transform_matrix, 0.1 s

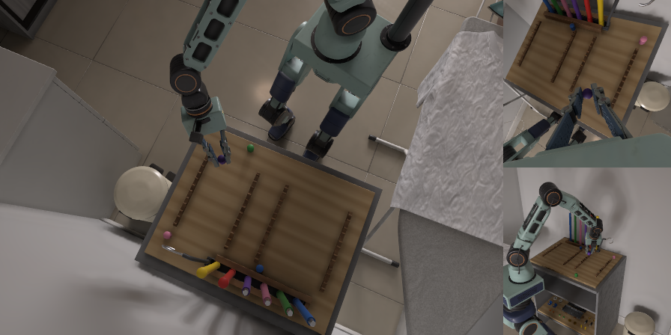R 512 -58 188, 23 41 -88, 78 -62 -8, 22. Base. Camera 647 159 1100, -17 -14 -97, -60 80 -1
matrix: 0.579 0.783 0.229 0.512 0.671 -0.617 0.411 -0.058 0.463 -0.084 -0.882 0.188; gripper: 0.022
base: 0.000 0.000 0.000

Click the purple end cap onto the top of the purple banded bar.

matrix: 0.603 0.760 0.242 0.545 0.636 -0.641 0.430 -0.018 0.482 -0.105 -0.870 0.224; gripper: 0.000
